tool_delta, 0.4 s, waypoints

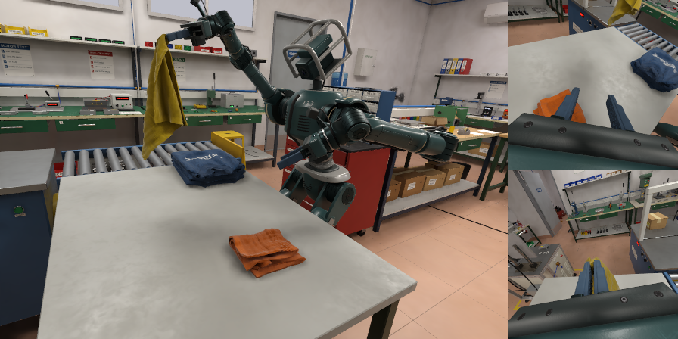R -267 -88 945, -73 32 -60, -64 -2 77, 5. L 97 228 744, -79 57 21, 26 0 97, 50. Base. Camera 1274, 2 33 94, 100 -6 0

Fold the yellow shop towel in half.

R500500499500500500495 L500500500 B484562501
